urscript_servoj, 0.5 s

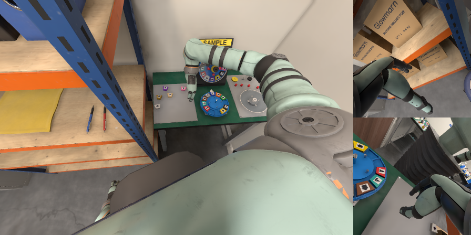R joints 54 57 -58 83 146 -119 -78, 411 -273 381, 0 0 -100, -88 47 0, 20, tips 12 17 105, 13 62 105, 5 37 63. L joints -29 16 -20 88 -19 -20 45, 177 243 81, -1 0 -100, -100 0 1, 81, tips 13 10 103, 18 -89 104, 3 -90 105. Torso joints 270. Base. Camera 102 -29 903, 39 -22 -89, -42 -91 4
servoj([0.9406, 0.9884, -1.0102, 1.4435, 2.5500, -2.0823, -1.3605]) # right
rq_move(192) # right
set_thumb([0.012, 0.017, 0.105]) # right
set_index([0.013, 0.062, 0.105]) # right
set_middle([0.005, 0.037, 0.063]) # right
servoj([-0.5075, 0.2734, -0.3523, 1.5435, -0.3396, -0.3492, 0.7834]) # left
rq_move(0) # left
set_thumb([0.013, 0.010, 0.103]) # left
set_index([0.018, -0.089, 0.104]) # left
set_middle([0.003, -0.090, 0.105]) # left
set_torso([0.270])
set_base([0.000, 0.000, 0.0000])

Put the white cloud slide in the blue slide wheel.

servoj([0.7966, 1.0421, -0.8798, 1.5951, 2.3090, -1.5342, -1.0067]) # right
rq_move(191) # right
set_middle([0.003, -0.089, 0.105]) # left
set_base([0.000, 0.000, 0.0002])
